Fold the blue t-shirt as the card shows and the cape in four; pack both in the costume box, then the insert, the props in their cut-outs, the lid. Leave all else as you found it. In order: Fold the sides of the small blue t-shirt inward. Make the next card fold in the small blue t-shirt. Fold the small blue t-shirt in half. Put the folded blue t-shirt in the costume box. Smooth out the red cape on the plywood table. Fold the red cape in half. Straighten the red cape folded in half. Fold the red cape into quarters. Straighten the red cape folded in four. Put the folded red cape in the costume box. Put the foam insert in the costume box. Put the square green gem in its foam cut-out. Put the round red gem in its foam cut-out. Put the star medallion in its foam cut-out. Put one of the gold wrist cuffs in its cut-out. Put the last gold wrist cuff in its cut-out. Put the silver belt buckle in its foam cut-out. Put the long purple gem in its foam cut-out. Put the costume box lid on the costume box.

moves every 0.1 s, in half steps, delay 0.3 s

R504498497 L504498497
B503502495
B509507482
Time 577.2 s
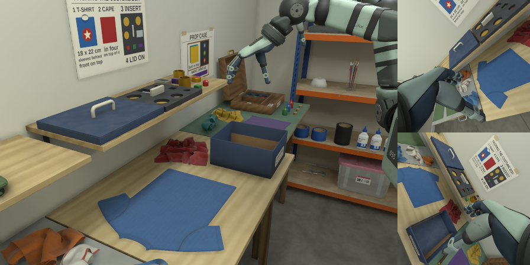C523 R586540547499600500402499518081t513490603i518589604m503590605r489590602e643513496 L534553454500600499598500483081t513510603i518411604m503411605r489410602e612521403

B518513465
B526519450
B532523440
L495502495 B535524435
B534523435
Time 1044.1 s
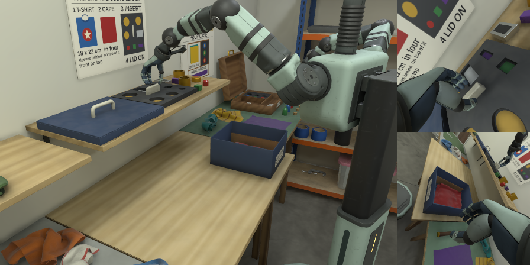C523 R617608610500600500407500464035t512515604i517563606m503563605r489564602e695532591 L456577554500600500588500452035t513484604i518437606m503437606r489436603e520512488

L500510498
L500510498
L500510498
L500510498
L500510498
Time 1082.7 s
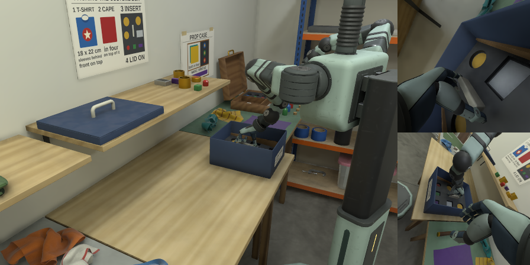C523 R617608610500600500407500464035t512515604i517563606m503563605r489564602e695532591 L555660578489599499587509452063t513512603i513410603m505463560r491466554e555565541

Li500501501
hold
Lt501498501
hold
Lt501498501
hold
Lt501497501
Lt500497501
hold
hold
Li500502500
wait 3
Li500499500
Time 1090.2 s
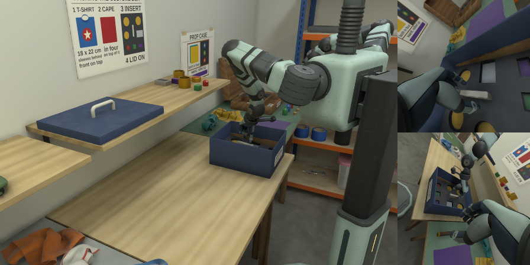C523 R617608610500600500407500464035t512515604i517563606m503563605r489564602e695532591 L557651578499600500523500403031t513492605i513434606m505463561r492466555e531545528

L504500497497532505500t500500499i500502500m499500500r500500499
L505502497498532502500t500497500m500500501r499500500
L505504495498532502500i500501500m500500501r500500501
L505502497499530504500t500492500i500507499m500500499r500500499
L505502497499528504500t500498500i499500500m500500499r501500500
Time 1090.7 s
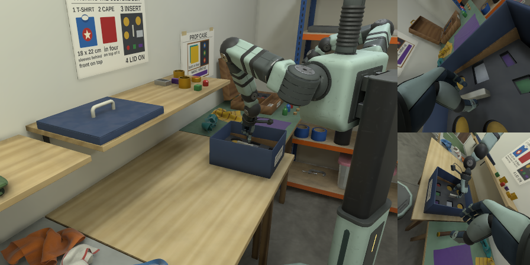C523 R617608610500600500407500464035t512515604i517563606m503563605r489564602e695532591 L558652578494600499489498401023t513487604i513439605m505463562r492466555e530543527

L505502497498524502500t500499500i500498500m500500501
L504502497498520502500t500501500m500500501r500500501
L504502497498518502500
L504502497498516502500
L504500497500512502500
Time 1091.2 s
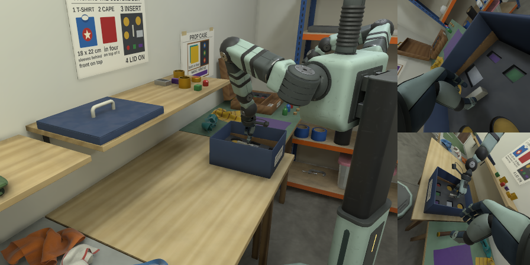C523 R617608610500600500407500464035t512515604i517563606m503563605r489564602e695532591 L560653578491600499464496407019t513483605i513439605m505464562r492466555e530543527

L502500498500508500500
L499500496500504500500
L499500496500502500500
hold
hold
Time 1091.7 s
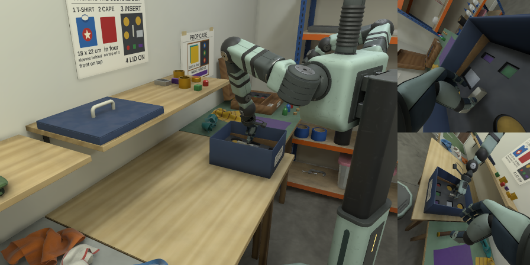C523 R617608610500600500407500464035t512515604i517563606m503563605r489564602e695532591 L560653578489599499453494412019t513483604i513439605m505464563r492466556e531543527

hold
L500502498
L500506498
L499510496
L499510496
L497510496
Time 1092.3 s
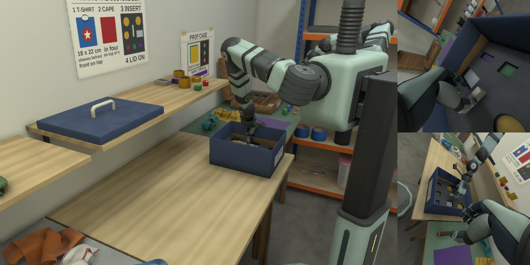C523 R617608610500600500407500464035t512515604i517563606m503563605r489564602e695532591 L560654578489599499452494412019t513483604i513439605m505464563r492466556e531544527

L497510496
L497510496
L498510498
L500510498
L499510496
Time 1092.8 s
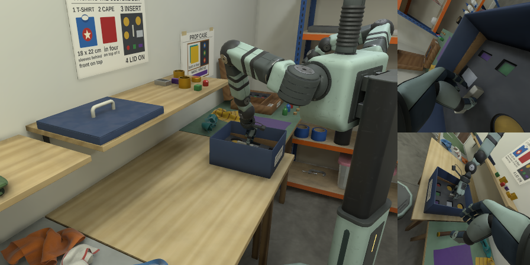C523 R617608610500600500407500464035t512515604i517563606m503563605r489564602e695532591 L560657577489599499452494412019t513483604i513439605m505464563r492466556e530546528

L499510496
L500508498
L498506498
L499504496
L499502496
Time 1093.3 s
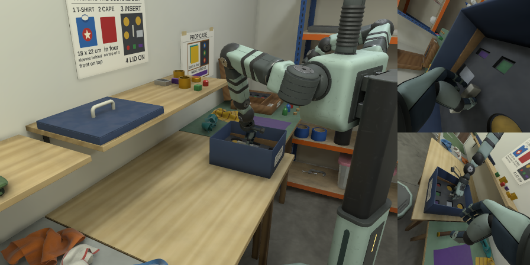C523 R617608610500600500407500464035t512515604i517563606m503563605r489564602e695532591 L560660577489599499452494412019t513483604i513439605m505464563r492466556e530549528

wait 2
Lt500499500
Lt500495500i500503500
Li500504500
Lt500495500i500504500
Lt500496500i500504500
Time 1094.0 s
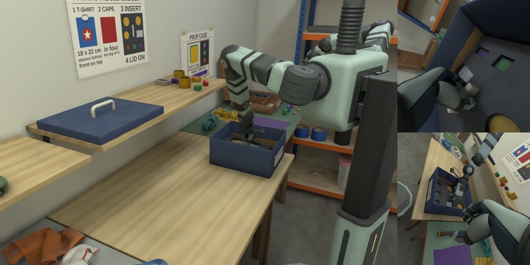C523 R617608610500600500407500464035t512515604i517563606m503563605r489564602e695532591 L559661577489599499452494412019t513483604i513439605m505464563r492466556e530550529

Lt500496500i500504500
Lt500496500i500504500
Lt500501500i500504500
Li500504500
Li500505500
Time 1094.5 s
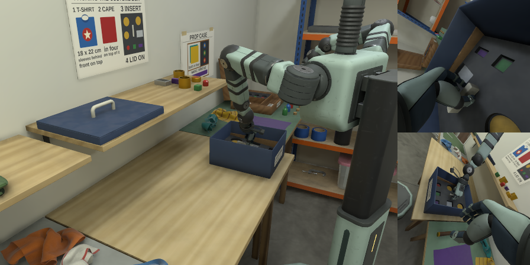C523 R617608610500600500407500464035t512515604i517563606m503563605r489564602e695532591 L559661577489599499452494412011t513477605i513444605m505464563r492466556e530550529

Li500505500
Li501505500
Li501505500
Li501505500
Lt500496499i500503499
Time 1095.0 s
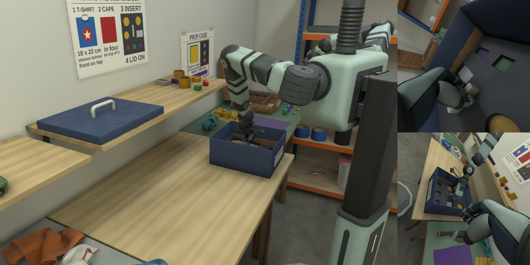C523 R617608610500600500407500464035t512515604i517563606m503563605r489564602e695532591 L559661577489599499452494412008t513478605i513451605m505464563r492466556e530550529

Lt501489497i502510496m500500498r500500498
Lt502482495i503516492m500500497
Lt501480493i503519490r500500497
Lt501480494m500500497
Lr500500498
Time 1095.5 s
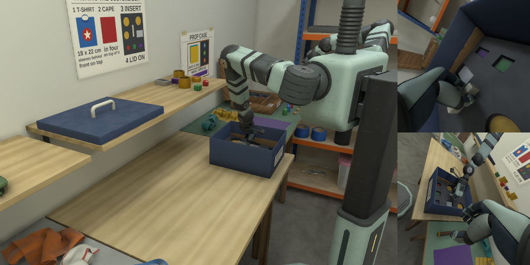C523 R617608610500600500407500464035t512515604i517563606m503563605r489564602e695532591 L559661577489599499452494412005t513476604i514454606m505463561r492466555e530550529

Lm500500497r500500498
Lr500500498
hold
Li502519491m500500497r500500498
hold
hold
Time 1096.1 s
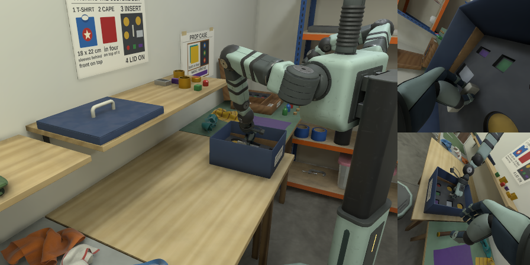C523 R617608610500600500407500464035t512515604i517563606m503563605r489564602e695532591 L559661577489599499452494412003t513475604i515455605m505463557r492466551e530550529

L500496498t502482493m500499498r500499498
L500492498
L500488498500500498500
L499486496501500496500e488496490
L499486496501500496500r500499499
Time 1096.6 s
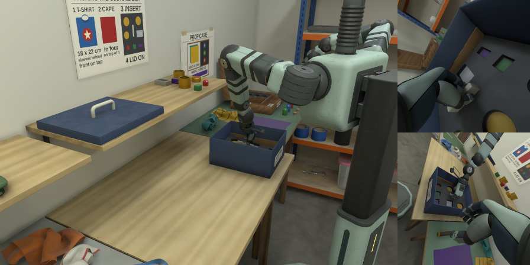C523 R617608610500600500407500464035t512515604i517563606m503563605r489564602e695532591 L559661577489599499452494412003t513474604i515455605m505463553r492466548e530550529

L497488496
L498488498501498496500
L500486498
L499486496499500496500
L499486496
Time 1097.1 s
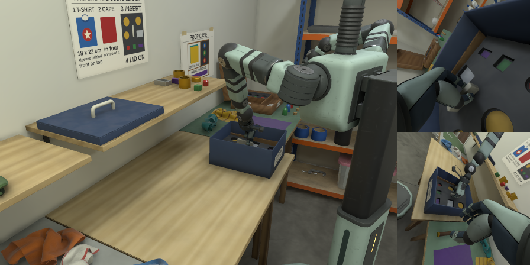C523 R617608610500600500407500464035t512515604i517563606m503563605r489564602e695532591 L559658577492600500453496412002t513474604i515455605m505462553r492464547e528548527

L498486498502500498500
L500486498501500496500
L500486498
L500486498
L499488496
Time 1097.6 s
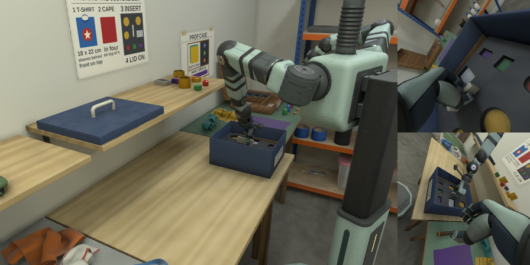C523 R617608610500600500407500464035t512515604i517563606m503563605r489564602e695532591 L559654577495600500453498412002t513473604i515455605m505462553r492464547e527546525

L499488496
L500486498
L500486498500498498500
L500486498
L500486498
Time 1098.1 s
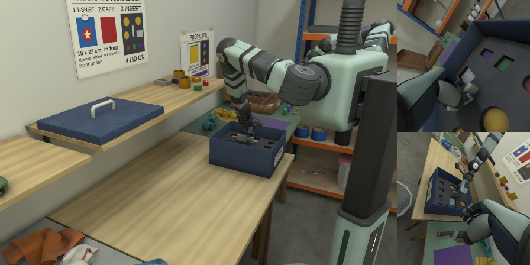C523 R617608610500600500407500464035t512515604i517563606m503563605r489564602e695532591 L559651577496600500453498412002t513473604i515456605m505462553r492464547e527543524

L499486496
L501488496
L502488498
L500486498
L499486496
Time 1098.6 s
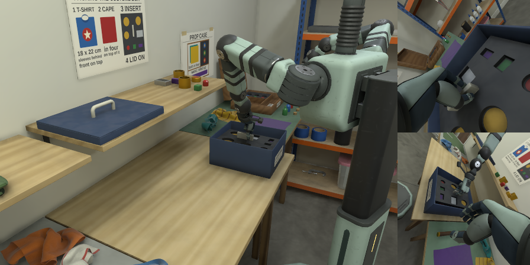C523 R617608610500600500407500464035t512515604i517563606m503563605r489564602e695532591 L559648577497600499453498412001t513473604i515456605m505462553r492464547e527541523

L499488496
L499488496502500498500
L500486498
L500486498
L500486498
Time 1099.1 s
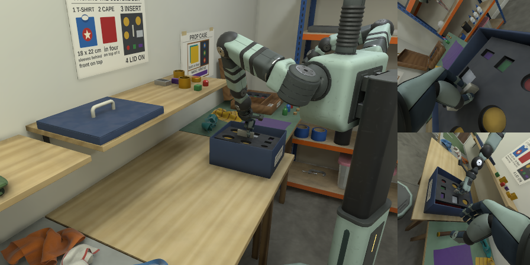C523 R617608610500600500407500464035t512515604i517563606m503563605r489564602e695532591 L559645577497600500453499412001t513473603i515456605m505462553r492464547e527538522

L499486496
L499486496
L500486498
L500488498
L499488496
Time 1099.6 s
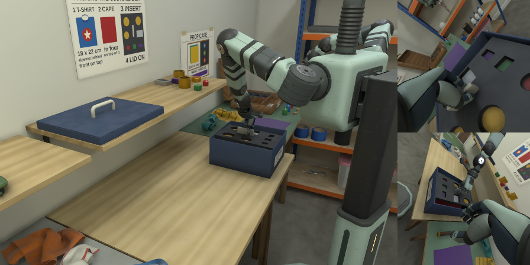C523 R617608610500600500407500464035t512515604i517563606m503563605r489564602e695532591 L559642577498600500453499412001t513473603i515456605m505462553r492464547e527536521

L501486496
L502486498500500498500
L502486498
L500486498
L499486496
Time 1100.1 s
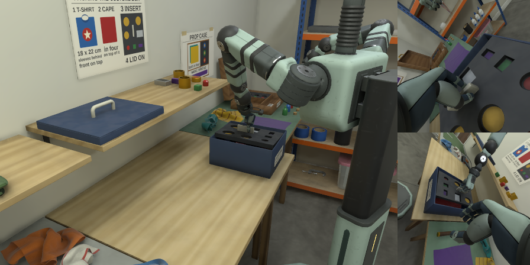C523 R617608610500600500407500464035t512515604i517563606m503563605r489564602e695532591 L559639577498600500453499412001t513473603i515456605m505462553r492464547e527533520

L500488498
L500488498
L500486498
L499486496
L499486496
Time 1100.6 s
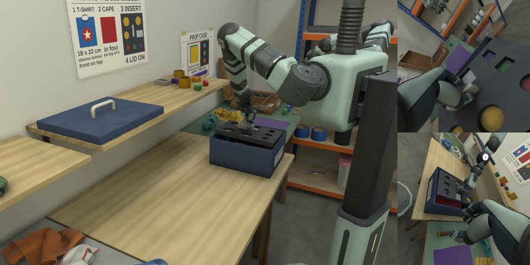C523 R617608610500600500407500464035t512515604i517563606m503563605r489564602e695532591 L559636577498600500453499412001t513473603i515456605m505462553r492464547e527531519

L499486496
L499486496
L502488498500500498500
L502488498
hold
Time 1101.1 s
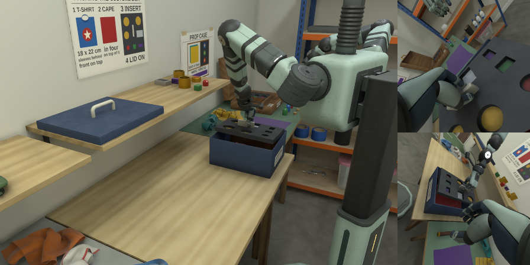C523 R617608610500600500407500464035t512515604i517563606m503563605r489564602e695532591 L559632577498600500453499412001t513473603i515456605m505462553r492464547e527528517

hold
hold
Lt503483494i502516492
hold
L497498496
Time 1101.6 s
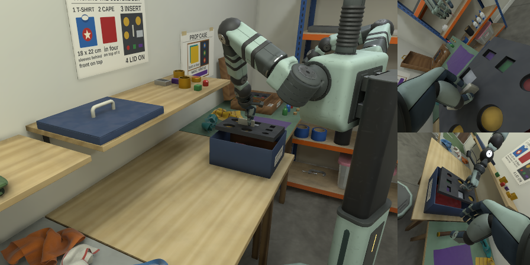C523 R617608610500600500407500464035t512515604i517563606m503563605r489564602e695532591 L559631577499600499453499412001t513473603i515456605m505462553r492464547e527527517

hold
hold
L500498498502504500500
L500498498502508500500
L499498496502514500500
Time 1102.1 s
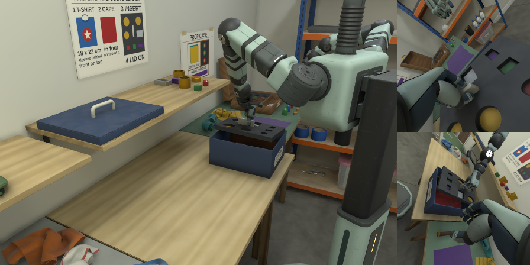C523 R617608610500600500407500464035t512515604i517563606m503563605r489564602e695532591 L559631577499600499453499412001t513472603i516456605m505462553r492464547e527527517

L499498496502518500500
L499500496502522500500
L499500496502526498500
L499498496502528498500t504484494i502517491
L500498498504526499500
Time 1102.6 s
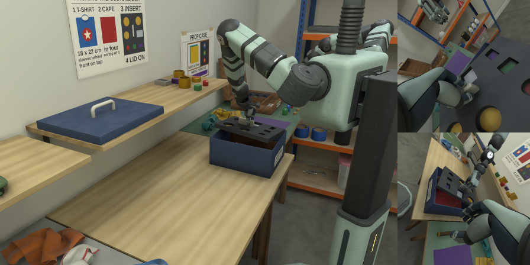C523 R617608610500600500407500464035t512515604i517563606m503563605r489564602e695532591 L559631577500600501441501419000t513472603i516456605m505462553r492464547e526529516

L500498498504526499500
L501498496502526498500i503516492e493516504
L499498496502524498500
L499498496502522500500
L499498496502516500500
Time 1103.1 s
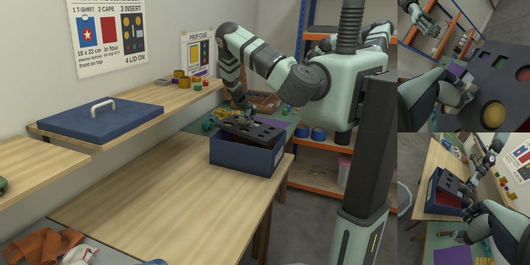C523 R617608610500600500407500464035t512515604i517563606m503563605r489564602e695532591 L558631577501600503424503435001t515473604i514456604m505462553r492464547e525530517

L500498498502510500500
hold
hold
Lt500483494
hold
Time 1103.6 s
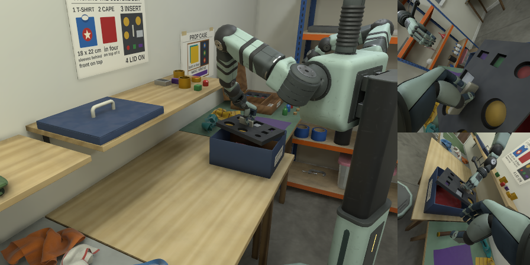C523 R617608610500600500407500464035t512515604i517563606m503563605r489564602e695532591 L558631578503600504415505447001t516473604i515456605m505462553r492464547e525533518

L499500496
L501502496
L501504496
L499506496
L500506498
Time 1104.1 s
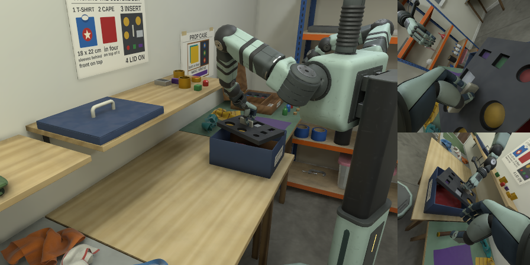C523 R617608610500600500407500464035t512515604i517563606m503563605r489564602e695532591 L559632577503600504415505447001t514473604i515456605m505462553r492464547e525533518

L500506498
L500506498
L499506496
L501506496
L501506496498500500500
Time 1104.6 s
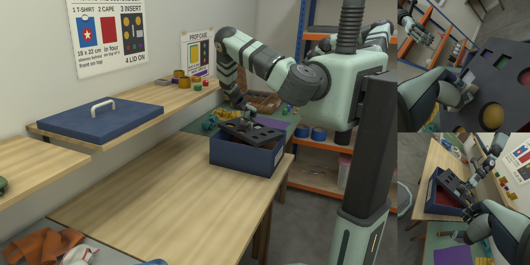C523 R617608610500600500407500464035t512515604i517563606m503563605r489564602e695532591 L559634577503600504415505447001t514473604i515456605m505462553r492464547e524535519

L499506496
L499506496
L499498496
hold
hold
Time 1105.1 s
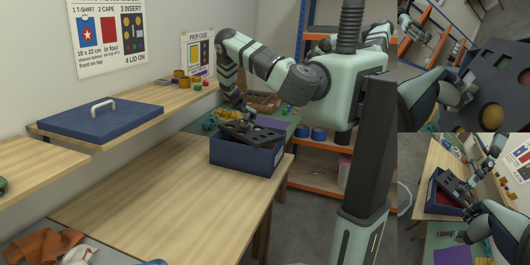C523 R617608610500600500407500464035t512515604i517563606m503563605r489564602e695532591 L559636577503600503415504447001t514473604i515456605m505462553r492464547e525536519

L500498498
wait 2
Lt501485495i502515494
Lt500493498i500507497
Lt500501500i501500500
Li501500500
Lt501501500i501499500
hold
Lt500501500i500498500
Lt500505500i499493500m500500501r500501501
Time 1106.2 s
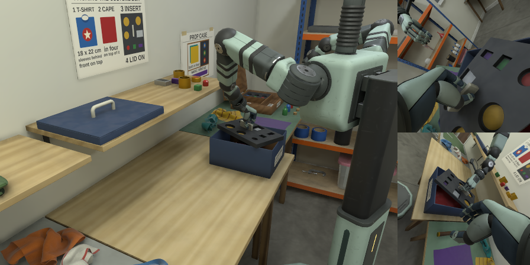C523 R617608610500600500407500464035t512515604i517563606m503563605r489564602e695532591 L559636577503600503415504447004t514475604i515454605m505462553r492464547e525536519

Lt499511500i498487499m500501505r500501504
Lt499509500i498488500m500501506r500500505
Lt499504500m500500503r500500506
Lm500500505r500501505
Lt500498500
Li500499500m500501503r500501502
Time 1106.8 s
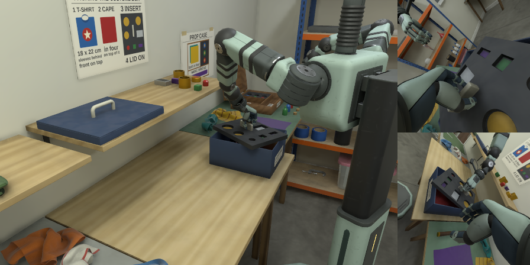C523 R617608610500600500407500464035t512515604i517563606m503563605r489564602e695532591 L559636577503600503415504447019t513484604i513441605m505463558r492465552e525536519

Lt500499501m500500502
hold
hold
Lt500503500i500497500
Lt500506500i500494500
Lt500509500i500491500
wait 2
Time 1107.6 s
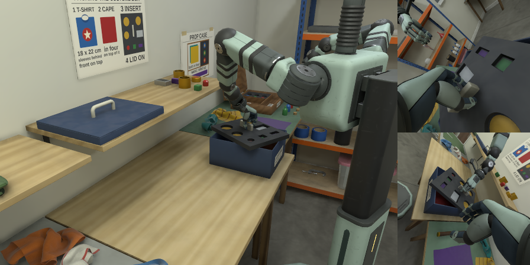C523 R617608610500600500407500464035t512515604i517563606m503563605r489564602e695532591 L559636577503600503415504447021t513484605i513438605m505464562r492466555e525536519

hold
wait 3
L499494496
L499490496
L502488498
L502488498
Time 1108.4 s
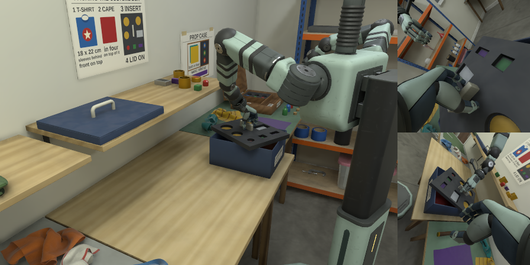C523 R617608610500600500407500464035t512515604i517563606m503563605r489564602e695532591 L559636577503600503415504447032t513492605i513430605m505464562r492466555e525535519

L499486496
L499484496
L500482498
L500482498
L499486496
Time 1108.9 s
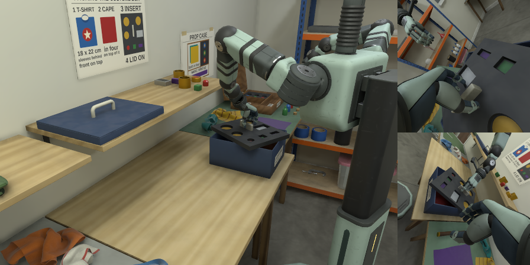C523 R617608610500600500407500464035t512515604i517563606m503563605r489564602e695532591 L559632577503600503415504447032t513492605i513430605m505464562r492466555e525533518

L499488496500496498500t500502500i500498500
L500492498500484498500t500506500i500494500
L500496498500474500500t500509500i500491500
L499498496500468500500t500511500i500489500
L500496498500466500500t500511499i500491500
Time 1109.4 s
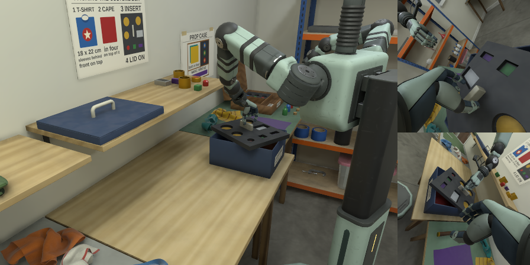C523 R617608610500600500407500464035t512515604i517563606m503563605r489564602e695532591 L558629577503600503416504446033t513492605i513429605m505464562r492466555e525531517

L500496498500466500500t500510498i500491498
L500498498500466500500
L500498498498466500500
L500496500498468500500
L500496500500468500500
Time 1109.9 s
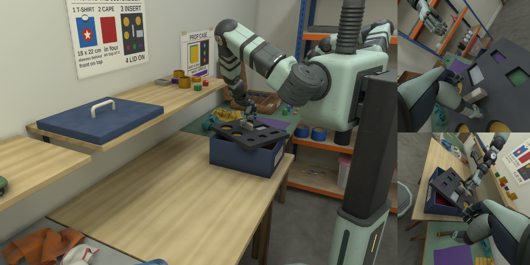C523 R617608610500600500407500464035t512515604i517563606m503563605r489564602e695532591 L558628577502600503435504424055t513507604i513414605m505464562r492466555e524528514

L498498498500466500500
L498498498500466500500
L498498500500466500500
L498498500498468500500
L498498500498468500500
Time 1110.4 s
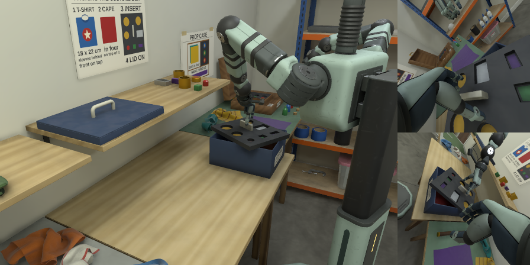C523 R617608610500600500407500464035t512515604i517563606m503563605r489564602e695532591 L558628578501600503465503406059t513510603i513415605m505464562r492466555e527525515

L498498500500466500500
L498498500500466500500
L496498501500466500500e522500516
L496498501500466500500
L498498502498468500500
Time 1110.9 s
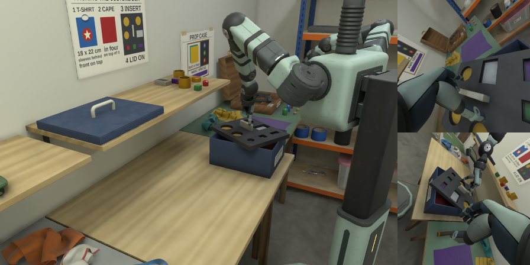C523 R617608610500600500407500464035t512515604i517563606m503563605r489564602e695532591 L558628579501600502493502400059t513510603i513415605m505464562r492466555e532523517

L496498503498468500500
L498498502500468500500
L498498500500470500500
L498500500500474500500
L496500501500478500500
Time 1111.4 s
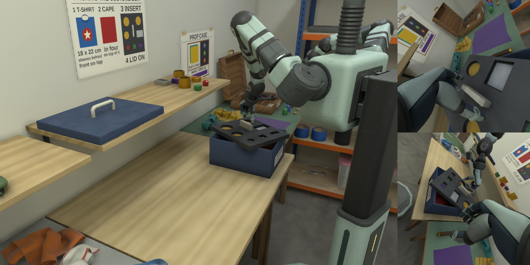C523 R617608610500600500407500464035t512515604i517563606m503563605r489564602e695532591 L557628580500600501527501404059t513510603i513415605m505464562r492466555e541522523

L498500500500482500500
L498498498500484500500
L500498498498488500500
L500498498498490500500
L500500498500494500500
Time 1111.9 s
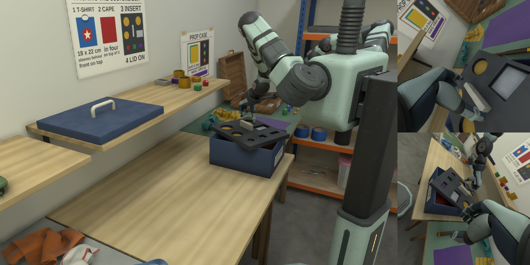C523 R617608610500600500407500464035t512515604i517563606m503563605r489564602e695532591 L556628581500600501548501412059t513510603i513415605m505464562r492466555e546523526

hold
L499498496500498500500
hold
L500498498
hold
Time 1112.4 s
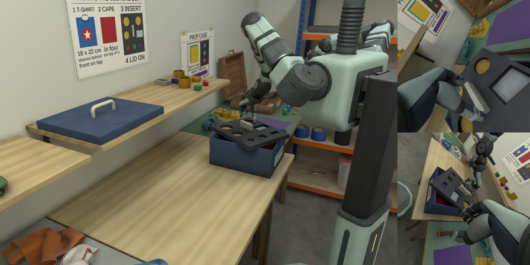C523 R617608610500600500407500464035t512515604i517563606m503563605r489564602e695532591 L556628581500600500553500415059t513510603i513415605m505464562r492466555e548523527

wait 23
L499500496
L497502496
L495504497
L493506497
L493506497
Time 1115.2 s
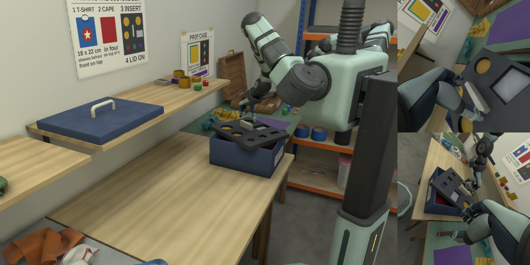C523 R617608610500600500407500464035t512515604i517563606m503563605r489564602e695532591 L556628581500600500554500416059t513510603i513415605m505464562r492466555e548523527

L495508497
L495510497
L497510496
L499510496
L499510496
